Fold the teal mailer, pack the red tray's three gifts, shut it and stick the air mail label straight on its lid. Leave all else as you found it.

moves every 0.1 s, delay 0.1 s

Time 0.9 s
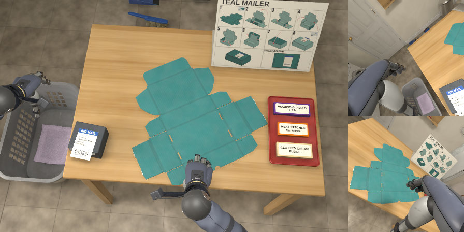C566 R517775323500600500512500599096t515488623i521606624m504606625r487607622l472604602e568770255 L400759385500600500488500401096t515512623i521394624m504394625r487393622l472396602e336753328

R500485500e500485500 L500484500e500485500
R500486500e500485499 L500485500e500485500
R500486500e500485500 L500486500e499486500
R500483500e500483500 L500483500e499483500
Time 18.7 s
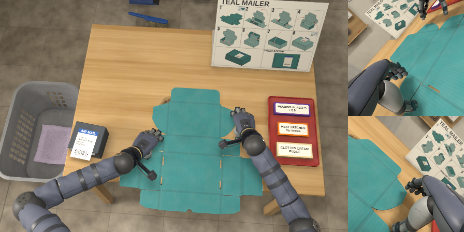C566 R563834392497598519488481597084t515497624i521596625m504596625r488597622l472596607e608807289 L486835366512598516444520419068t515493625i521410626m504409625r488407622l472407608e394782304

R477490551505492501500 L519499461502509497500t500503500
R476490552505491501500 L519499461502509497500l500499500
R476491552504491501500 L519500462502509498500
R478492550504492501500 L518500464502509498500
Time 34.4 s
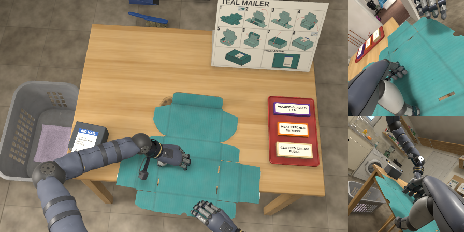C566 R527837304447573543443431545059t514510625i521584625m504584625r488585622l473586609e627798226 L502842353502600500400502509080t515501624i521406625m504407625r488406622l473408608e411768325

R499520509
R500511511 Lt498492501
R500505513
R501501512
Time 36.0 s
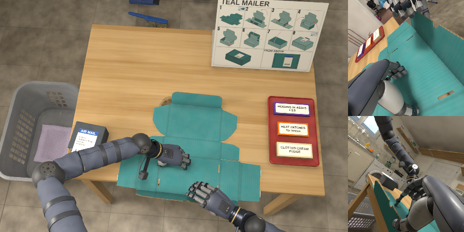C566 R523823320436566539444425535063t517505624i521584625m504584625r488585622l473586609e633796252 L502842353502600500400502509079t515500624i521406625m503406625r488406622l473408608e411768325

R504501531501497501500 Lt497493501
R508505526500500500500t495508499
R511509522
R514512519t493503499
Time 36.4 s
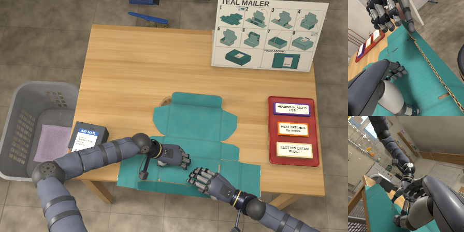C566 R524822331433564537444423532055t518514624i521584625m504584625r488585622l473586609e634792264 L502842353502600500400502509079t515500624i521406625m504405625r488406622l473407608e411768325

R515514517t493500500 Lm502498500
R512517515t492497500 Lt497495500
R507518513t492494500 Lt496496500m502500500
R504516510t492491500
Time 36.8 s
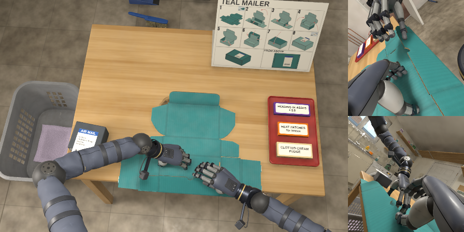C566 R529827337433564538444423532049t517520624i521584625m504584625r488585622l473586609e634791267 L503842353501600501400501509079t515498625i521406625m504403625r488406622l473407608e412768325

R503514508500501499500t491487501 Lm501502501
R501512506t491483501 Lt498496501m501503501
R501511506t491479501 Lt498497501
Rt491475501 Lm502504501
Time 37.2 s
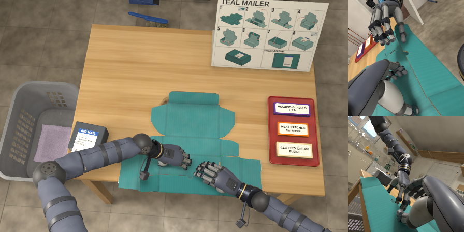C566 R530829338433564538445423532044t517525623i521584625m504584625r488585622l473586609e633792267 L503842353501600501400501509079t514499624i521406625m504403625r488406622l473407608e412768325

R500510507t490472500 L496513500m502504501
Rt490469500 Lt500496500i500503500m501502500
Rt490468499 Lt501489500i500507501m500504500
R502510505t496493502i500493500m500493500r500493500l500493500 L497513501t501488500
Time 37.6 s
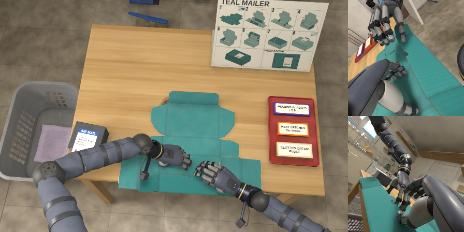C566 R530829338432563538445423531047t516522623i521584625m504584625r488585622l473586609e633792267 L503842353501600501400501509078t514499625i521406625m505404625r488406622l473407608e412768325

R501503500499500497500t499502501i500488500m500488500r500488500l500488500 Lt501494501i500501501m500503501r500499500l500497499
R500496495498499496500t499502500i500488500m500488500r500488500l500489500 L498513501499501499500t501501500i500497500m500501500
R498490492498498497500t499504500i500488500m500488500r500488500l500489500 Lt501504500i500495500r500498500l500497499
R497488489498497496500t500505498i500495499m500497499r500493500l500494500 Lt500504500m499499500
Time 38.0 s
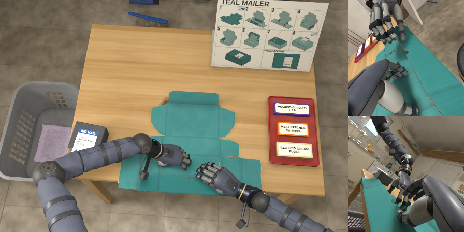C566 R530828336434566536442425532034t516524624i521573626m504573625r488575622l473575609e635789267 L503842353501600501400501510076t515498625i521410626m505405625r488405622l473405607e412768325

R497489486498496495500t501523493i500488497m500494498r500495500l500495500 Lt500505500i499493499
R497492485497495493500t503538484i499480493m500490496 Li500498500
R498496486496494492500t504538481i499478492m501488496
R500500487495494491500t503524487m501490497r500499500 Lt500505499i500501500m499497501
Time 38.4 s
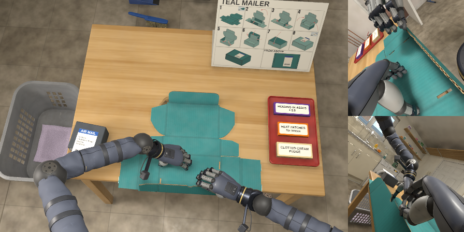C566 R529823330438572531435431531003t517544619i521559623m504565623r488567622l473569609e638781269 L503842353501600501401501510080t515500625i521403626m504406625r488404622l473404606e412768325

R501502487495495490500t498477509i501508503m500506503
R500502487495496490500t498475509i501508503 L495509500m499496501
R500502489496498490500 L495500500t500506499
R500498496495502491500 L493492501499497499500
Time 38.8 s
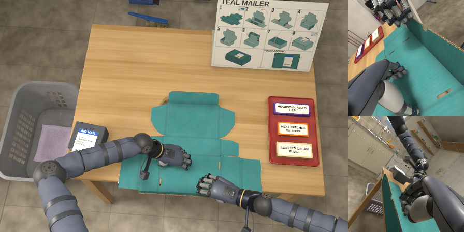C566 R529823323447582521424443531009t515538622i521562625m504563624r488566622l473568609e640769276 L503842353501600501401501510080t515500625i521404626m504406625r488404622l473404606e412768325

R500488508493508494500t499494501 L488488502500490499500t501502500
R500481523491514497500t500498501 L482488501500483500500t500498500m500501500
R502486542490519498500 L475494501500477500500e476483486
R503495557489521498500t500501500 L471499502500474500500t500498500m501502500e475486483
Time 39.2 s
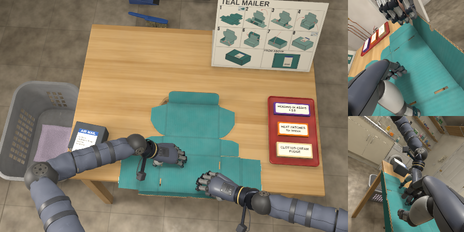C566 R530819326457589517423454545024t515527624i521566625m504566625r488566622l473568609e640761282 L498838353501600500400501496086t515505624i521404626m503402626r488404622l473404606e406764322

R503502564489521499500 L470500502500473499500t500499500e475491480
R504504566490521499500 L471500502500473499500
R504501566490522499500 L471501501499473500500
R504500566489523498500e474491535 L471501501499473500500
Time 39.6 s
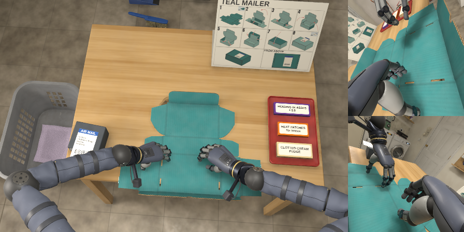C566 R532819353464592514441466573023t515528624i521566625m504566625r488566622l473568609e633759295 L485838354502600501410502457083t515503624i521404626m504404626r488404622l473404606e394760314

R504502567489523498500e471490535 L471500502500473500500
R504503567490522499500e467491534 L471500503500473500500
R505503567490522499500 L471501503500472500500
R505502567490522498500 L473502502500474501500
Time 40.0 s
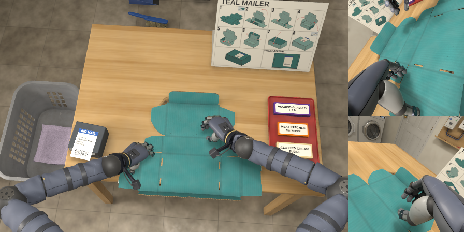C566 R535820381470595509469481593023t515528624i521566625m504566625r488566622l473568609e620755310 L472838355502600501434502425083t515502624i521404626m504404626r488404622l473404606e386764303

R505503567489523498500 L477505501500479500500
R504505562490522499500 L484509501500486500500
R503510552491518499500e448508523 L493513500500493500500
R503511537494513499500e457509516 L499514500
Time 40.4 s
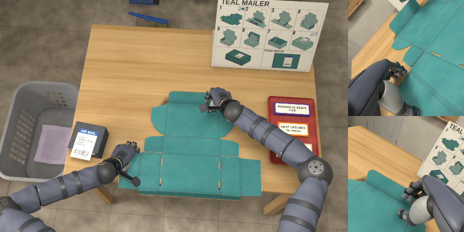C566 R537821409473596503502498600023t515528624i521566625m504566625r488566622l473568609e600754324 L462840356501600501461502408083t515502624i521404626m504404626r488404622l473404606e383767298

R502507518498506500500 L500515500
R501504505500502500500 L499515498
L499515497t500496501
Lt501496501
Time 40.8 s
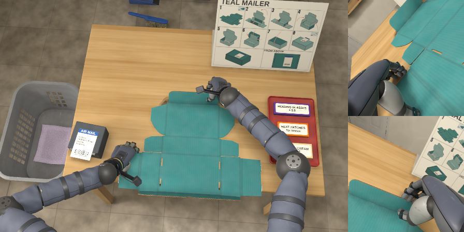C566 R539823419473596500513504599023t515528624i521566625m504566625r488566622l473568609e589757328 L462842357501600501463501407086t514505623i521404626m504404626r488404622l473404606e384768299

Lt502495502
Lt503494502
Lt503493502m499500500
L497514497502500500500t503495501
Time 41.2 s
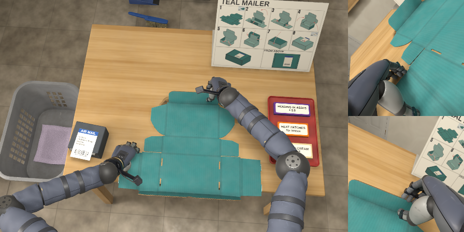C566 R538823419474596500514503599023t515528624i521566625m504566625r488566622l473568609e589757328 L462842357501600500463500407086t513505624i521404625m504404626r488404622l473404606e385768299

R498501500 Lt502489502i500505501m500502500
Lt502480502i500510501m500505500
Lt502472501i500513501m500507500
Lt502474501m500505500r500505500l500502501
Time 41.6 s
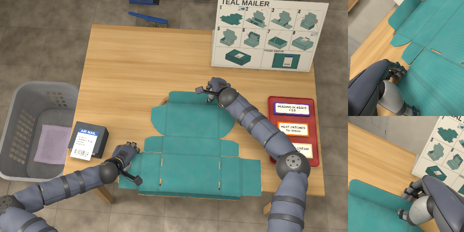C566 R538823419474596501514503599023t515528624i521566625m504566625r488566622l473568609e589757328 L462842356500600500463500407084t514504624i521405626m504406626r488404622l473404606e385768299

Lt502477501i500509501m500503500r500506500l500504502
R499502502 Lt502483502i500507501m500502500
R494506505500498500500 Lt502486502i500506501m500501500
R488511509500495500500 Lt502488502i500505501
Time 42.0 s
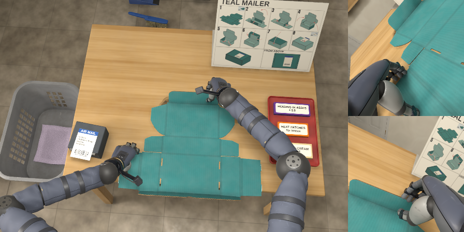C566 R538823419474596501514503599023t515528624i521566625m504566625r488566622l473568609e589757328 L462842356500600500463500407082t513503624i521406626m504407625r488409622l473407608e385768299

R486515510499495500500
R488517508500496500500 Lt502484501i500506500
R491519504 Lt502480501i500508500m500502500r500494500l500495498
R493520502 Lr499500500l499500500
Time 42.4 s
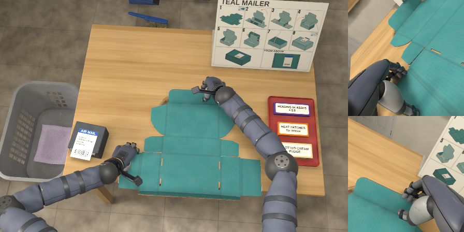C566 R533829422474596499507503600023t515528624i521566625m504566625r488566622l473568609e581762329 L462842356500600500463500407082t513504625i521406626m504408625r488409622l473408608e385768299

R494521502m500500501 Lt502483502i500507501r500501500l500501500
R493520501 Lt502488502i500505501m500501500l500503501
R496514501 Lt502491501i500503501m500499500
R498507501 Lt502493501i500502500
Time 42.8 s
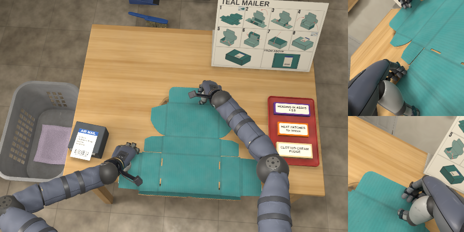C566 R531837422474596499507503600023t515528624i521566625m504565625r488566622l473568609e576767329 L462842356500600500463500407082t513504624i520406626m504407625r487409622l472408608e385768299

Rr500501500 Lt502491501i500503500
Lr500494500l500495498
Rt500503500i500497500m500497500r500498500l500497500 Lt502493501i500502500r500501500l500501500
Rt500505500i500495500m500495500r500495500l500495500 Lt502494501
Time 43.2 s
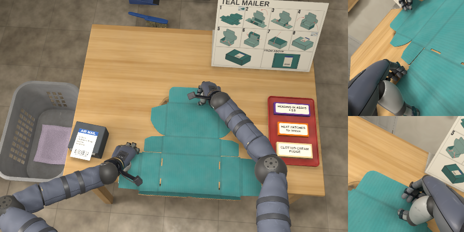C566 R531838422474596499507503600022t515528624i521566625m504565625r488565621l473568609e576768329 L462842356500600500463500407082t513504624i520406625m504407625r488408622l472407608e385768299

Ri500495500m500495500l500495500 Lt502495501i500501500
Rt500505500i500494500m500495500r500496500l500495500 Li501500500m500498500r500495500l500495498
Rt500504500i500494500m500495500r500496500l500495500 Lt502496501
Rt500504500i500494500m500495500r500496500l500495500
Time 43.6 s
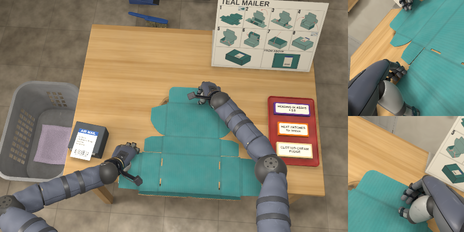C566 R531838422474596499507503600012t515533624i521561626m504559625r488560621l472563609e576768329 L462842356500600500463500407083t513504624i521406625m504407625r488409622l472408608e385768299

Rt500505500i500494500m500495500r500496500l500494500
Rt500505500i500494500m500495500r500496500l500494500
R499500501t500505500m500496500r500496500l500495500 Li500499500
R499490499502500499500m500499500r500496500
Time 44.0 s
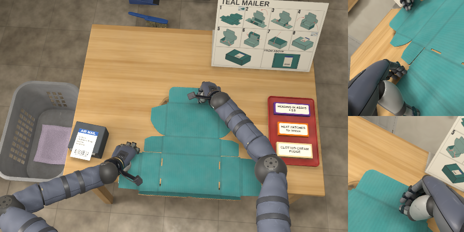C566 R531838422474596499507503600000t515539625i521554626m504553625r488555621l472556609e576768329 L462842356500600500463500407084t514505624i521406625m504405625r488404622l472403606e385768299

R499476494506500499500t500506498i500495498m500498499e526477501
R499468491509500500500t501513495i499492497m500496498e532470499
R499468489509500500500t502517493i499490496m500495498
R498467484512500499500t501507498i499495499m500498500 Lt501497500
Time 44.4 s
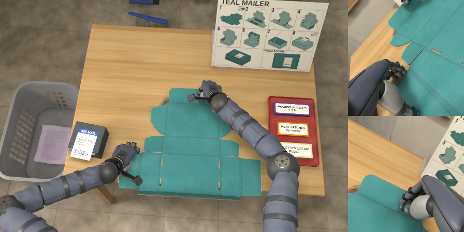C566 R531829420475596507507494600000t515542624i521551626m504550625r488551621l472553609e585760329 L462842356500600500463500407084t514505624i521405625m504405625r488404622l472403606e385768299

R498466476517500499500t501502499i500497499m500499500
R497463471520499499500
R496461470521499499500t501503499
R496468469521500500500i499497499 L497514498
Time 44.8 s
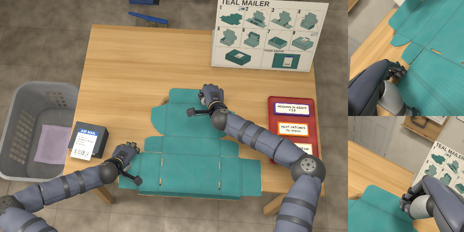C566 R530813410477592530506470595000t515542624i522551626m504550625r488551621l472553609e600754324 L462843356500600500463500407084t513505624i521405625m504405625r488404622l472403606e384768299

R496477467520500500500e521511487
R497482466519500499500e516510489
R497483466518500499500t501503499i500497499e513512490
R497485465518500499500e511513491
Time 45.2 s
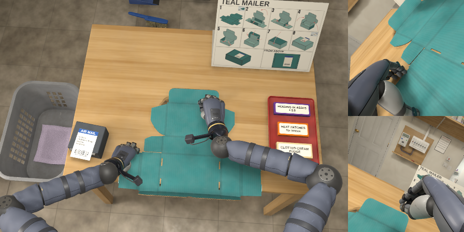C566 R529800396478579557505442582000t515542624i521551626m504550625r488551621l472553609e610757318 L462843356500600500463500407084t513505624i521405625m504405625r488404622l472403606e385768299

R497485466519500499500e508515492
R497489462520500499500e505518493
R497495456521500498500e501522494
R496499452522500498500e497525495
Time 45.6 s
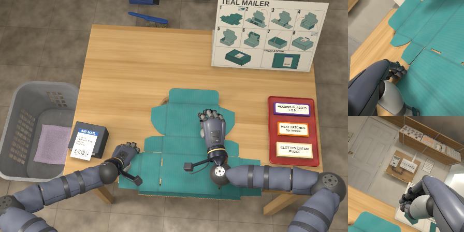C566 R528792380479559578504421561000t515541624i521551626m504549625r488551621l472553609e614764314 L462843356500600500463500407084t513505624i521405625m504405625r488404622l472403606e384768299

R496500451523500499500e494527496
R496505452522501499500e491529497
R496513454519501499500e492538490
R496517456518500499500e495547479
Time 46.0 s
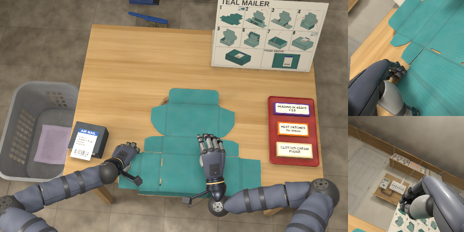C566 R527790359480531593503405532000t515541624i521551626m504549625r488551621l472553609e612775312 L462843356500600500463500407084t513504624i521405625m504405625r488404622l472403606e385768299

R496518457518500498500e498550471
R498510481509501498500e501530479
R499500515495501499500e505501495
R500493536487500500500e506484506
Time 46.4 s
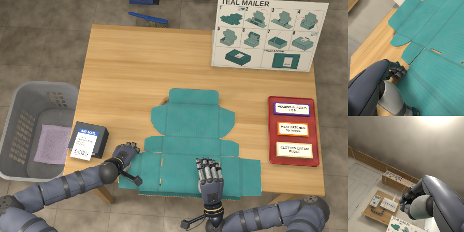C566 R526794343480510598501401510000t515541624i521551626m504549625r488551621l472553609e612792303 L462843356500600500463500407084t513504624i521405625m504405625r488404622l472403606e385768299

R500491540485500500500e507480508
R501491539485500500500e506480508
R501492539485500500500e505479508
R501497541483500500500e503480508
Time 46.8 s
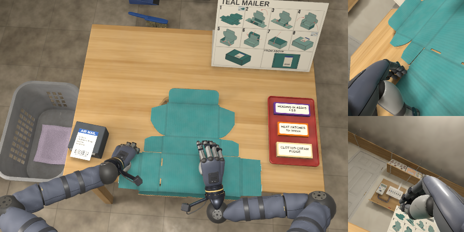C566 R527790358480528594503404530000t515541624i521551626m504549625r488551621l472553609e615784305 L462843356500600500463500407084t513505624i521405625m504405625r488404622l472403606e385768299

R501504544480500500500e503480508
R501509546478500500500e500481509
R502510546478500500500e497480510
R501510546479500500500e496480511
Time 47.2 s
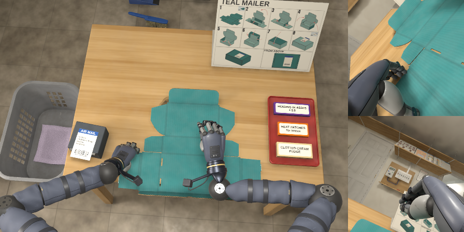C566 R528792376479553582504416555000t515541624i521551626m504549625r488551621l472553609e616775309 L462843356500600500463500407084t513505624i521405625m504405625r488404622l472403606e385768299

R501510546479501500500e492480513
R501508533485501500500e493485510
R500504514493500500500
hold
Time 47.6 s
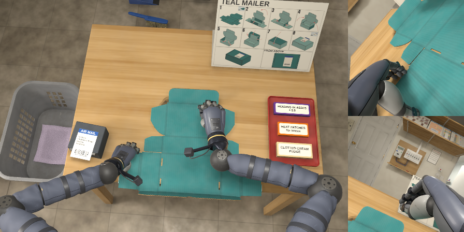C566 R529795392478573565505434575000t515541624i521551626m504549625r488551621l472553609e613767314 L462843356500600500463500407084t514505624i521405625m504405625r488404622l472403606e385768299

R499502502
hold
Rt500501499i500500499m500502500r500502501l500502500
Rt500493500i500510501m500509500r499509501l500507500
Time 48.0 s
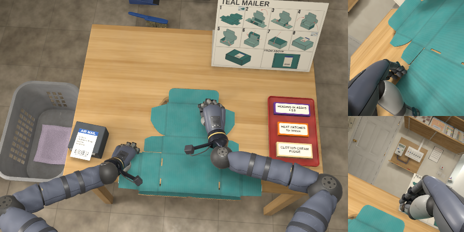C566 R529796392478574564505436576000t515541624i521551626m504549625r488551621l472553609e613767314 L462843356500600500463500407084t513505624i521405625m504405625r488404622l472403606e385768299

Rt500487500i501514500m500512500r500514500l500511500
Rt501486501i499514500m500515501l500513500
Rr500509500
Rm500506500r500504500l500506500
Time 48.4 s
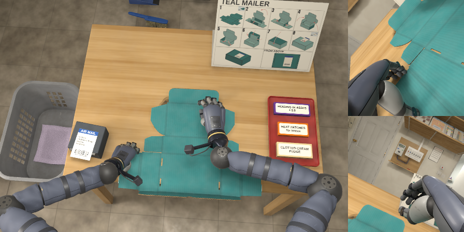C566 R529796393478574564505436576016t515531624i522563626m504561625r488563621l472563609e613767314 L462843356500600500463500407084t513505624i521405625m504405625r488404622l472403606e385768299

Rt500499500i500501500
R499501501
R502493495
R505483486
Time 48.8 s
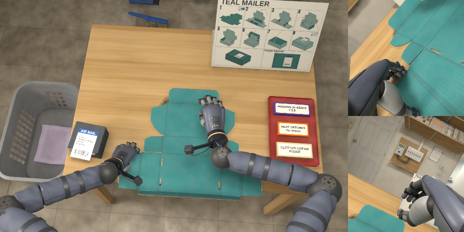C566 R529796392478574564505436576025t515527624i521567626m504567625r488567621l472569609e613767314 L462843356500600500463500407084t514505624i521405625m504405625r488404622l472403606e385768299

R507476480
R507475479
R505483486e509487495
Re504494498
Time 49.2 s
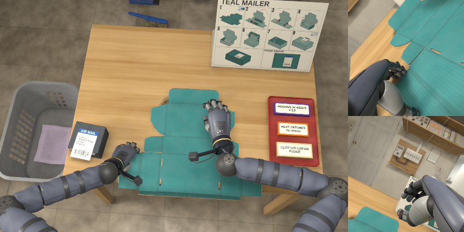C566 R532785383478574564505435576025t515527624i521567626m504567625r488567621l472569609e618763311 L462843356500600500463500407084t513505624i521405625m504405625r488404622l472403606e385768299

R499500502
hold
R499501502
hold
R499505506498500500500t500494500i500505500m500505500r500506500l500506500
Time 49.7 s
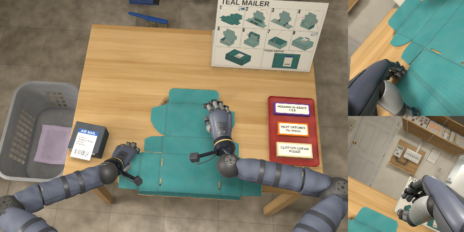C566 R532784383478574564505436576025t515527624i521567626m504567625r488567621l472569609e619761310 L462843356500600500463500407084t513505624i521405625m504405625r488404622l472403606e385768299

R498516521492500500500t500493500i500507500m500507500r500507500l500507500
R497526534486500501500e487497511
R497531539484500501500r500503500e483495514
R498531539484500501500e482496514
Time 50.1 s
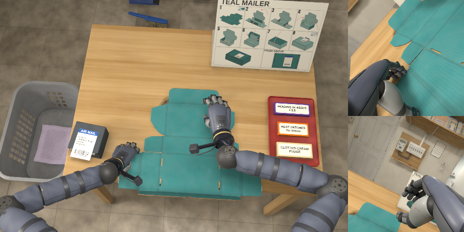C566 R532791390478580555505445583037t515521624i521573626m504573625r488573621l472575609e616761313 L462843356500600500463500407084t513504624i521405625m504405625r488404622l472403606e385768299

R498531539484500500500e479496515
R498531539485500500500
R498531539485500501500
R498532539484500501500
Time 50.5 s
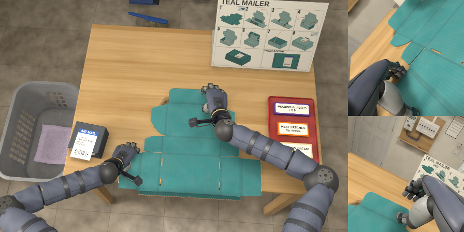C566 R532804406476591535506466594038t515520624i521574626m504574625r487574621l472576609e607759320 L462843356500600500463500407084t513505624i521405625m504405625r488404622l472403606e385768299

R498531539484500500500
R498529537486500500500
R498526530488500500500
R498522525490500500500
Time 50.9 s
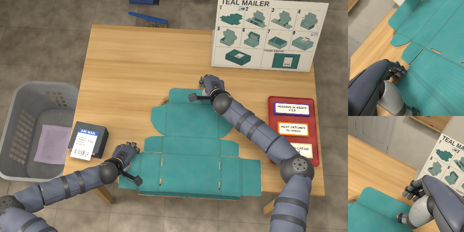C566 R531818421475596513506488599038t515520624i521574626m504574625r487574621l472576609e590761327 L462843356500600500463500407084t514505624i521405625m504405625r488404622l472403606e385768299

R498521521491500500500
R499523511493500500500
R499523503494501500500
R500520499495501500500
